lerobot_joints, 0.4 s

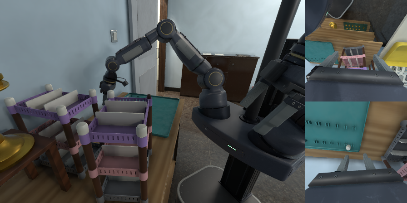R joints 25 37 0 75 -27 46 21, 561 -480 913, 24 -15 -96, 55 84 1, 44. L joints -10 -14 6 119 -6 60 -30, 337 157 1103, 29 -29 -91, 71 70 0, 110. Torso joints 500. Base. Camera 683 299 1273, -43 -79 -43, -88 48 0
{"right_j1.pos": 24.6, "right_j2.pos": 36.5, "right_j3.pos": 0.0, "right_j4.pos": 74.9, "right_j5.pos": -26.8, "right_j6.pos": 46.2, "right_j7.pos": 21.1, "right_grip.pos": 40, "left_j1.pos": -10.0, "left_j2.pos": -13.7, "left_j3.pos": 6.3, "left_j4.pos": 118.6, "left_j5.pos": -6.1, "left_j6.pos": 59.6, "left_j7.pos": -29.5, "left_grip.pos": 100, "t1.pos": 499.9, "forward.pos": 0.0, "left.pos": 0.0, "turn_left.pos": 0.0}

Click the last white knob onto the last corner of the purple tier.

{"right_j1.pos": 30.3, "right_j2.pos": 52.2, "right_j3.pos": -0.5, "right_j4.pos": 56.6, "right_j5.pos": -25.0, "right_j6.pos": 50.8, "right_j7.pos": 25.5, "right_grip.pos": 40, "left_j1.pos": -10.0, "left_j2.pos": -13.7, "left_j3.pos": 6.3, "left_j4.pos": 118.8, "left_j5.pos": -6.1, "left_j6.pos": 59.5, "left_j7.pos": -29.6, "left_grip.pos": 100, "t1.pos": 500.9, "forward.pos": 0.0, "left.pos": 0.0, "turn_left.pos": 0.0}
